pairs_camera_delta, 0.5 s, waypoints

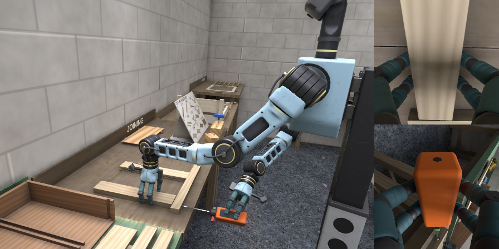R 161 335 892, -51 71 -48, -11 -61 -78, 34, tips 18 -24 129, 19 26 131, -19 26 130, -19 -24 130. L -145 286 977, -4 95 30, 27 -28 92, 52, tips 19 32 130, 19 -36 131, -19 -36 131, -19 32 131. Base. Camera 1376, 4 -95 -31

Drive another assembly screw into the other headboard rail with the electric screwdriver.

R: position x=-6 y=-2 z=+2 rotation rx=+0.0 ry=+0.0 rz=+0.1 grip=-15 thumb thumb_x=+0 thumb_y=+39 thumb_z=-23 index index_x=+0 index_y=-55 index_z=-45 middle middle_x=+0 middle_y=-55 middle_z=-44 ring ring_x=+0 ring_y=+53 ring_z=-43 | L: position x=+5 y=+3 z=+0 rotation rx=+0.1 ry=-0.1 rz=+0.1 grip=-15 thumb thumb_x=+0 thumb_y=-42 thumb_z=-20 index index_x=+0 index_y=+61 index_z=-40 middle middle_x=+0 middle_y=+61 middle_z=-41 ring ring_x=+0 ring_y=-59 ring_z=-41 | base forward=+0 left=+0 turn_left=+0.0
